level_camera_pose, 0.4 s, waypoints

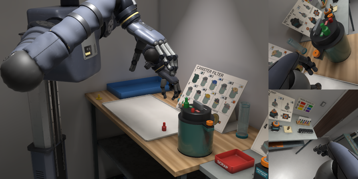R 49 218 863, 0 100 0, 95 0 -31, 96, tips 15 -12 123, 21 106 124, 4 106 125, -13 107 122, -28 104 102. L 169 521 1496, -1 100 1, -92 -2 39, 27, tips 15 -25 125, 24 -68 125, 6 -67 125, -10 -40 66, -22 -39 60. Base. Camera 1578, 0 31 95, 100 1 0
R512555466500600500595500469096t500500500i500500500m500500500r500500500l500500500 L542630624499600501408498539027t500500500i500500500m500500500r500500500l500500500 B500500500

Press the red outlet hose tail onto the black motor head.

R512554466500600500595500469096 L537659635497600501401497511028t500501500i500499500m500501500
